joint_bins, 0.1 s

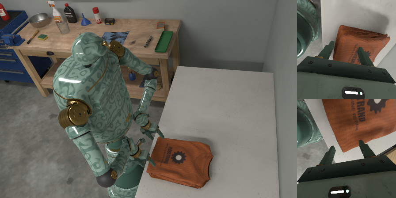R joints 34 30 -106 104 25 -86 39, 251 -114 116, 42 1 -91, 91 -1 42, 74. L joints 36 25 -108 102 28 -89 41, 255 88 116, 43 0 -90, 90 -1 43, 74. Torso joints 592. Base. Camera 658 -817 1486, -29 64 -71, 95 27 -14

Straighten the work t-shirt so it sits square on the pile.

131 130 130 133 137 127 124 172 130 130 130 132 134 128 126 171 128 128 128 128
